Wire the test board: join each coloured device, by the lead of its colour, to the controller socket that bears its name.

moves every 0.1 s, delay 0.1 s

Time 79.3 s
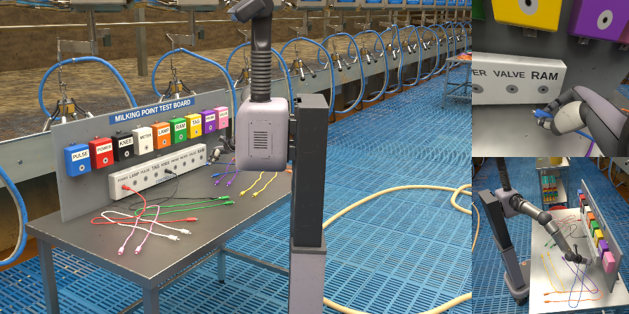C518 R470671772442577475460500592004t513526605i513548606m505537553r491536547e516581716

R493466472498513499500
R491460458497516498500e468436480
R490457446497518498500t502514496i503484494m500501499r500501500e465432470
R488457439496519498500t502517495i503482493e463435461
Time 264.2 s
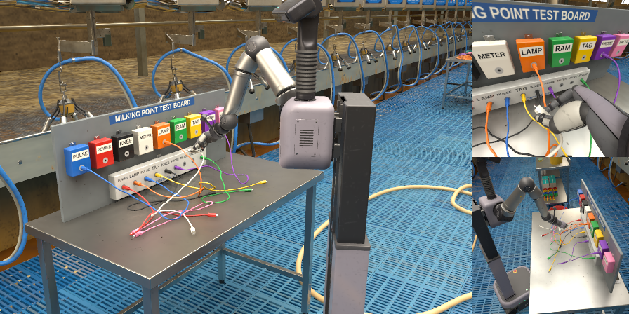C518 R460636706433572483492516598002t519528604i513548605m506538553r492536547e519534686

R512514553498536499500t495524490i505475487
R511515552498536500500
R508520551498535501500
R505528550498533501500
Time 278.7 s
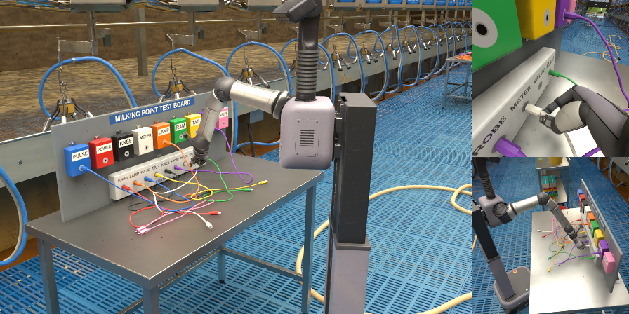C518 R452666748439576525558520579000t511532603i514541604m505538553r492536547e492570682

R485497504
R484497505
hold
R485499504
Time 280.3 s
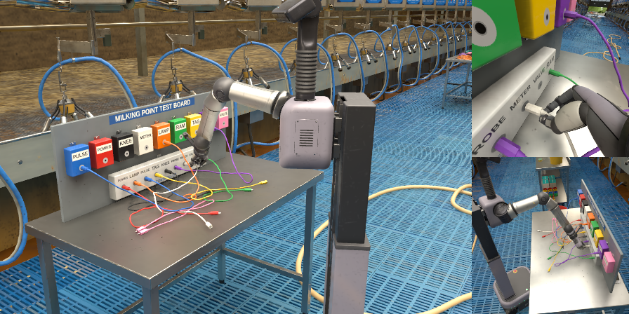C518 R452666748439575524557521579001t512529604i514548605m505537559r492534552e491570680

Rt501492501
Rt501497500i500503500m500500501r500500503
Rt501500500r500500501
Rt500501500i500499500
Rt500505500i500496500
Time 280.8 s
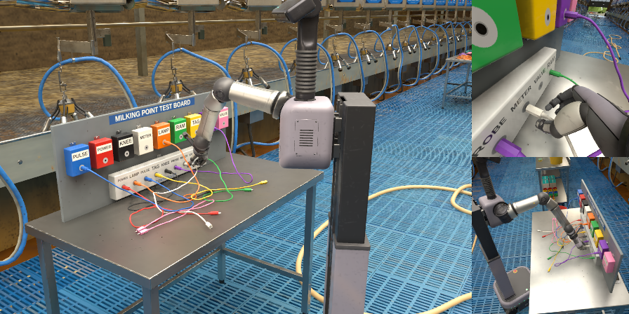C518 R452666748439575524557521579011t513523604i513556605m505537562r492534555e491570680

R501497497t500505500i500495500
R501496496t500505500i500495500
Rt500499500i501495500
Ri501495500
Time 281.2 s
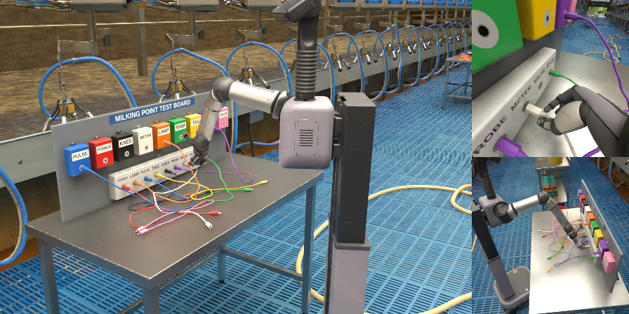C518 R452665747439575524557521579004t513526605i513550606m505537562r492534555e491570680

R500498499i501495500
Ri500495500
Rt500502500i500497500
Rt500506499i500495498m500500499r500500499
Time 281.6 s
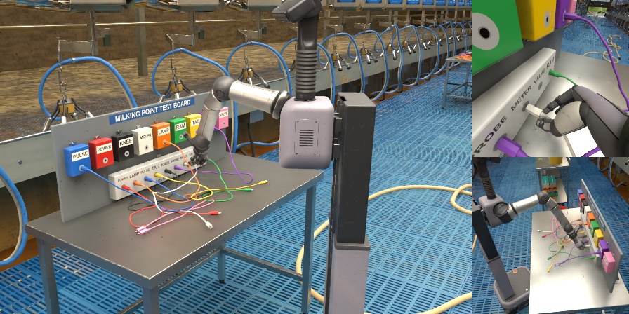C518 R452665747439575524557521579004t513525605i513546606m505537562r492534555e492569680

Rt500508498i501494497m500500497r500500497
R499499499t500508498i501494497
Rt500505499i500496499m500500497
Rm500500497r500500498
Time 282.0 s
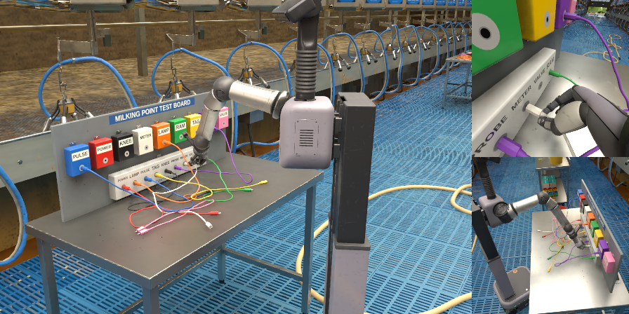C518 R452665747439575524557521579000t513528604i514545605m505537559r492534553e492569680

R500499500i501495499m500500498r500501498
hold
Rt501505499i501494498
Rt501508498i502491497m500500499
R499500500t502514495i503485494r500500499
R499500501t502517494i503483492m500501498r500501498
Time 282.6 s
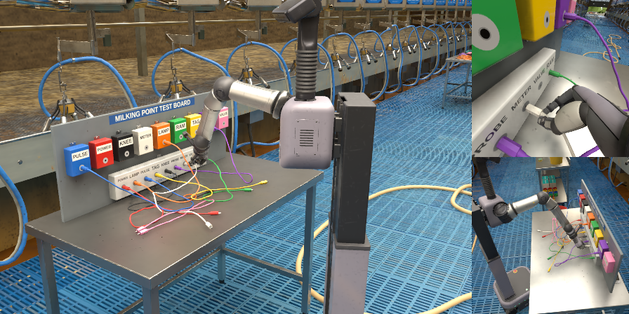C518 R452665747439575524557521579000t513529604i514545606m505537557r492535551e492570680

R498500502t502517494i503483492
R497500503t502518493i503482491m500500498r500501498
R494499503t502519493i503482491m500500498
R491498502
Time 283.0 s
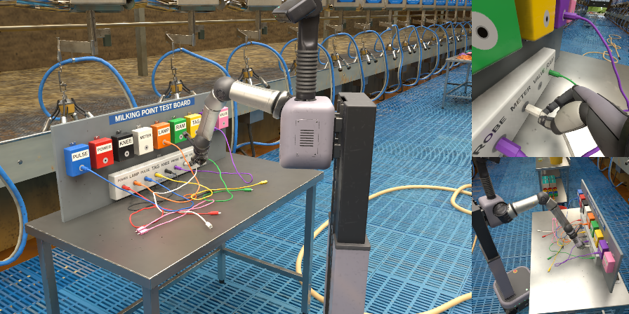C518 R452665748439576524558521579000t512529604i514543605m505537555r492536548e492570681

R487498503
R485497503500499500500
R483498504
R483498504
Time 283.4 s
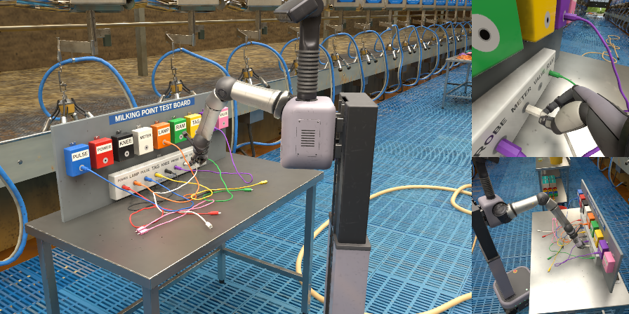C518 R452665748440576524558520579000t511530604i514543605m505537553r492536548e493570683

R483499504
R484500504
R491501503
R497503502
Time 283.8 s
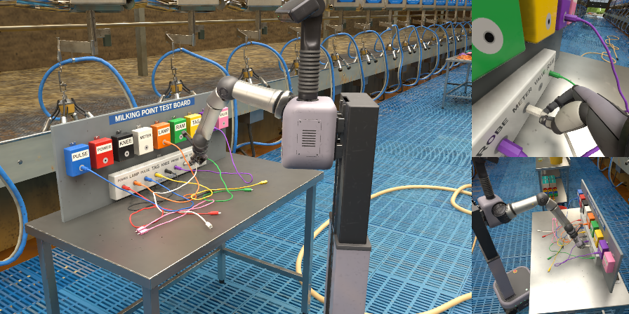C518 R452664748440576524558520579000t511531604i514544605m505537553r492536548e493570683

R498503502
hold
R496500501
hold
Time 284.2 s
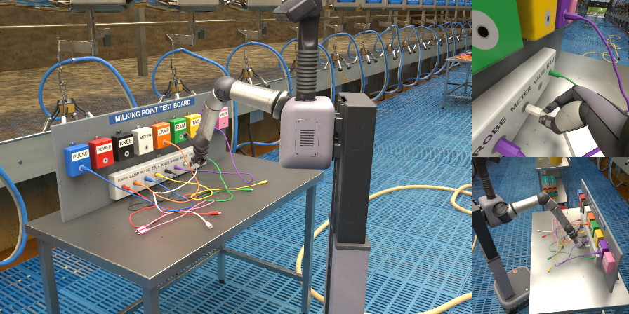C518 R452665748440576524558521579000t512531604i514543605m505537553r492536548e492570681

hold
R491500502
R487500502
R485499503
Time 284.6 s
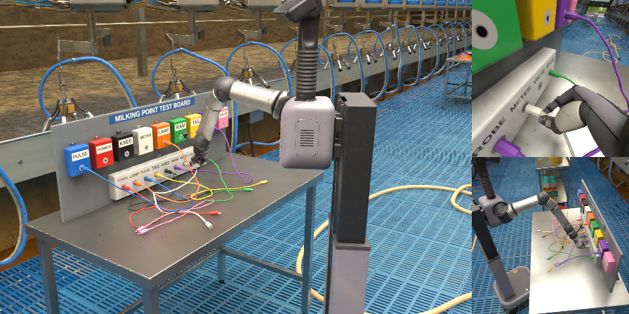C518 R452666748440576524558521579000t512531604i514543605m505537553r492536548e492570682

R483499503
R483499504
R483499504
hold
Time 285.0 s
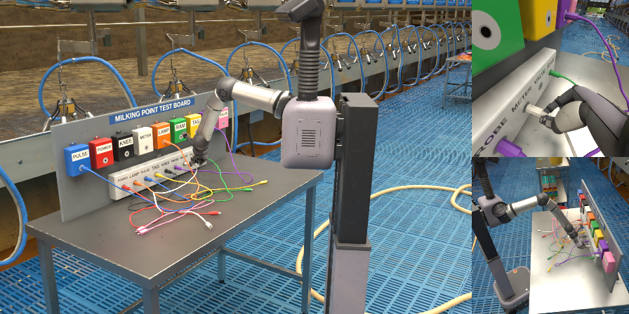C518 R452665748440577524558520579000t511531604i514543605m505537553r492536548e493571683

hold
R490501502
R496502501e494502489
R497502501
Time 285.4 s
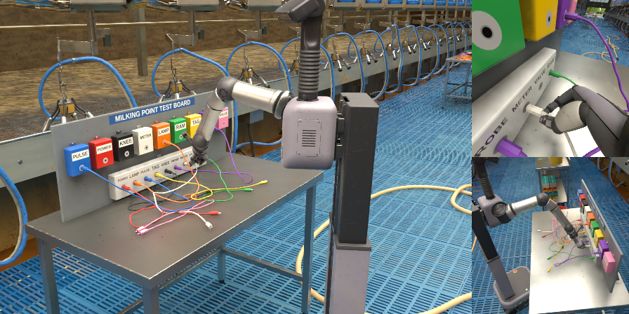C518 R452666748440576524558521579000t511532604i514543605m505537553r492536548e492571682

hold
hold
hold
R498499499m500500499r500500499
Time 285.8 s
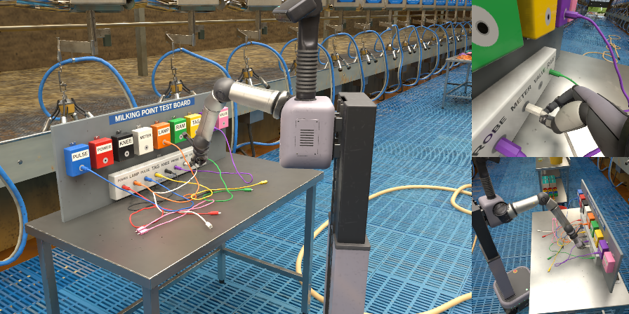C518 R452666748440576524558521579000t512532604i514543605m505537553r492536548e491571680

R500499498t503511496i502489495m500500501r500499501
Rt501500499i499502499m500500505r500499504
R499498499t500493501i498511501m500499509
R499498500t500492501i498513501r500499505
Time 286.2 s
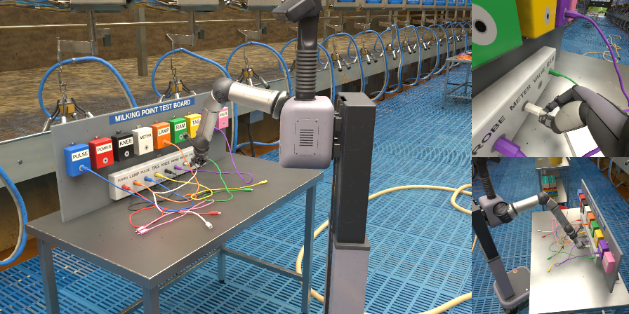C518 R452666747439576524557521579000t513531604i515544605m505537556r492535550e491571679

Rt500492501i498512501m500499503r500499504
Rt500496500i499506500m500500502r500499504
Rt500499500i499501500m500500501
Ri500499500
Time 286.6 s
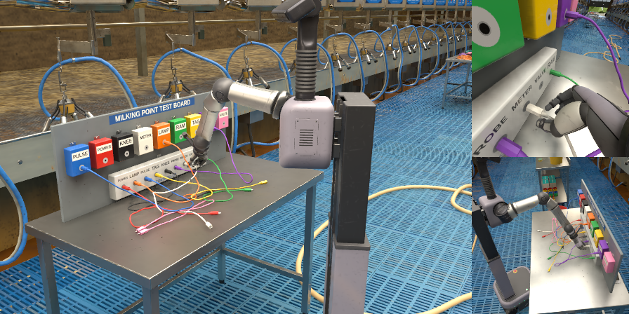C518 R452666748439576524557521579011t512523604i513557605m505536562r492534555e491571679

hold
Ri500499500
Rt500505500i500494500
R501497498
R501496498t500505500i501494500
Rt500505500i501494500
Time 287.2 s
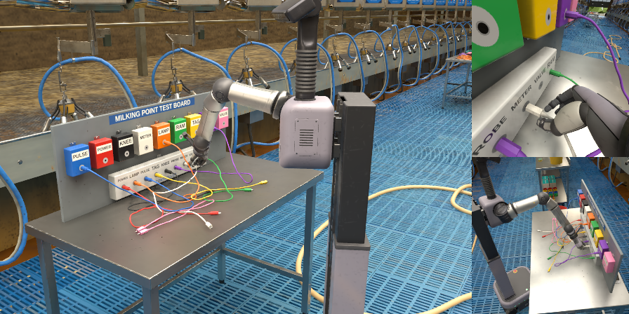C518 R452666748439576524557521579004t513527605i513551606m505536562r492534556e491570679

Rt500505500i501494500
Rt500500499i501493500
R500499500t501504498i501495498m500500499r500500499
Rt501506498i501494497m500500498r500500498
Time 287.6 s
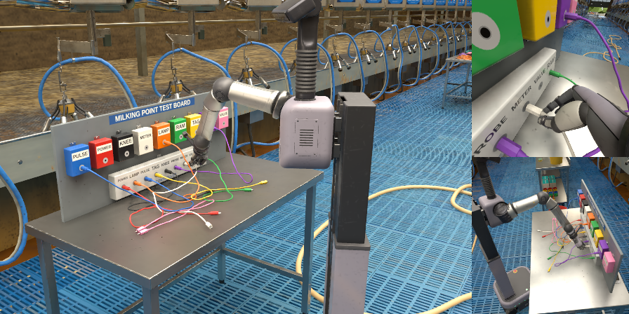C518 R452665747439576524557521579001t512528605i514547606m505536562r492534556e491570679

Rt501509498i501493497m500500497r500500497
Rt501510498m500500497
Rt501511498i501493498m500500497r500500498
Ri501493497m500500497r500500498
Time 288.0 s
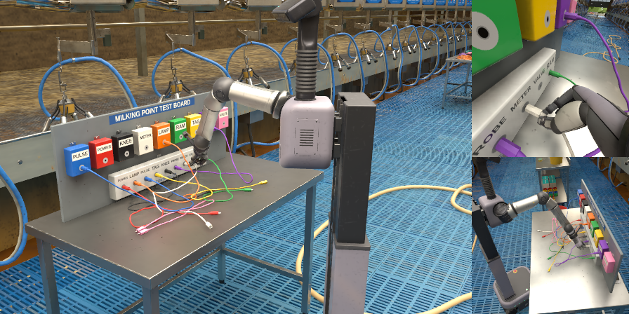C518 R452665748439576524557521579000t513528605i514544606m505536559r492534553e491570679

Rt501512497i502492497r500500498
Rm500500497r500500498
Rr500500498
hold
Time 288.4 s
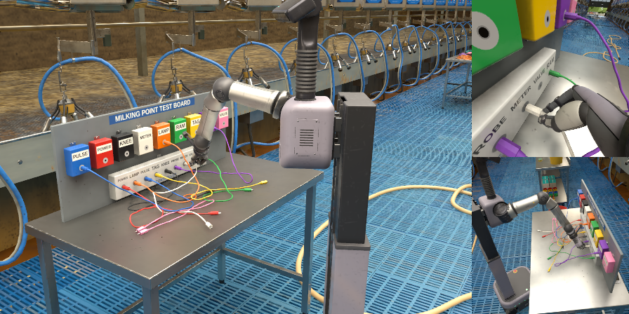C518 R452665747439576524557521579000t513530605i514546606m505537555r492534549e491570679

Rt501515495i501485494m500501499r500501499
R498500500t502522491i503479490
R498500500t502522491i504478490m500501499r500501499
R497500501r500501498
R494499502t503521491i504478490m500500499
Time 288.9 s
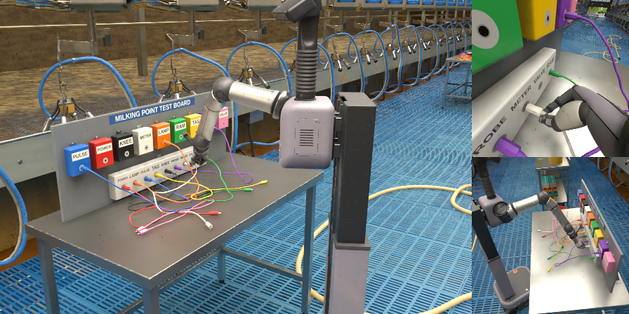C518 R452665748440576524557521579000t512532605i514545606m505538554r492535548e491570679

R491498502500500500500m500500499
R487497502
R484497503
R482497503
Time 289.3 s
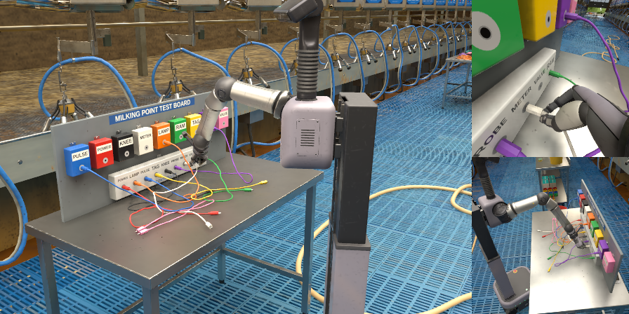C518 R452665748441577524558520579000t511533604i513546606m505538553r492535547e492570682

R481497503
R481498503
hold
R486500503
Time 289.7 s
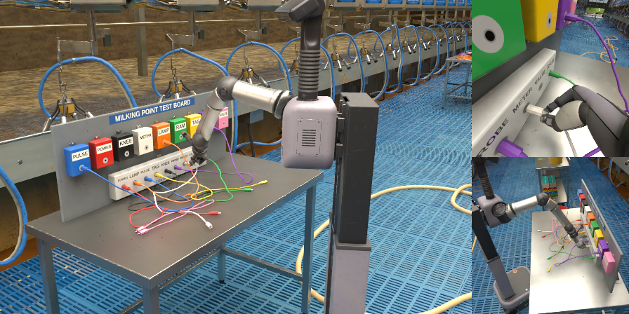C518 R451665748441577525559520578000t511534604i513547606m505538553r492535547e493570683

R494502501
R498502500
R498502500
hold
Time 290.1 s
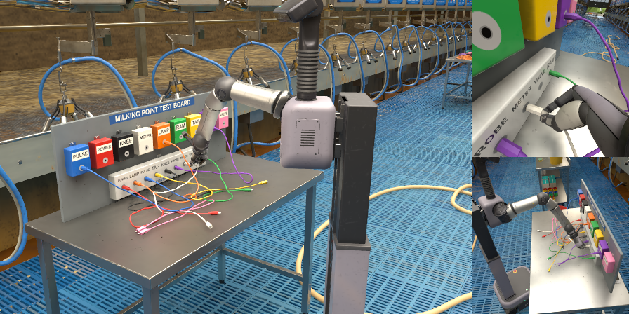C518 R452665748440576524558521579000t511534604i513546606m505538553r492535547e492570681

hold
hold
R491499500
R486499500
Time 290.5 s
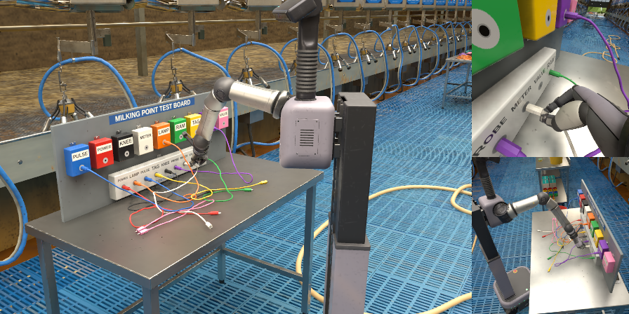C518 R452666748440576524558521579000t511534604i513546606m505538553r492535547e492570681

R484498501
R482498502
R482498503
R481498503
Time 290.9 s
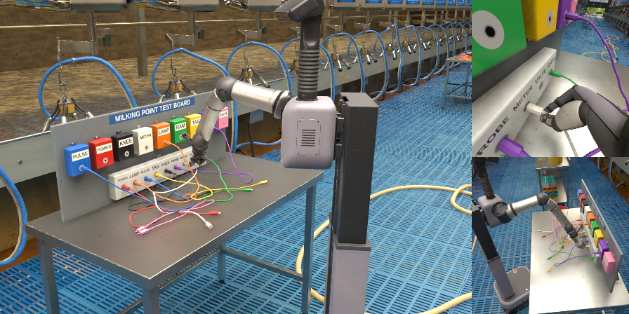C518 R450666748441577524559520578000t511534604i513546606m505538553r492535547e493571683

hold
R486497502
R492499501e496502492
R499500499e493501485
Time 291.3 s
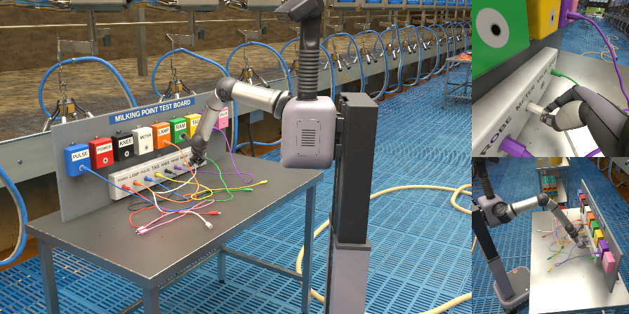C518 R450666748440577524558521579000t512534604i513547606m505538553r492535547e493571683

R500500499
hold
R499499499
hold
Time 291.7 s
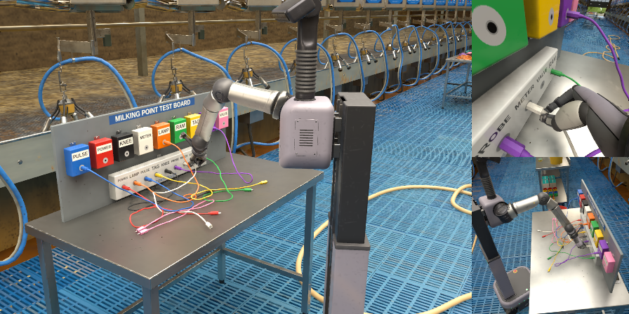C518 R451666748440576524558521579000t512534604i514546606m505538553r492535547e491571679

hold
Rr499501500
R499499498t501510496i502487495m500500502r500500501
R500499498t501491500i500507499m500499506r500499504
R501498497500499500500t500479500i499520499m500500507r500498508
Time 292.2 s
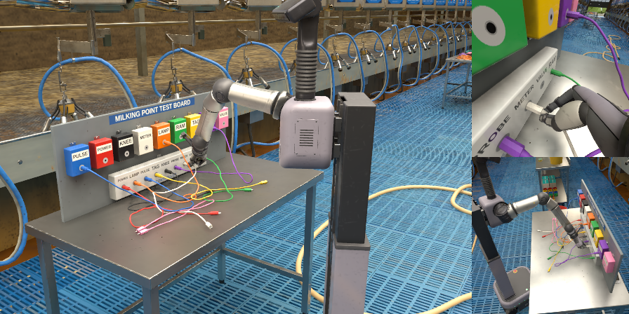C518 R451666748440576524558521579000t513532604i513547606m505537555r492535548e491571679

R509495493500498500500t500477500i499523499m500500504e499493493
R519490487501497500500t499483500m500501503e502483494
R530479480501495499500t500493500i500507500m500499503e513462502
R534466473501494500500i500501500e524447508
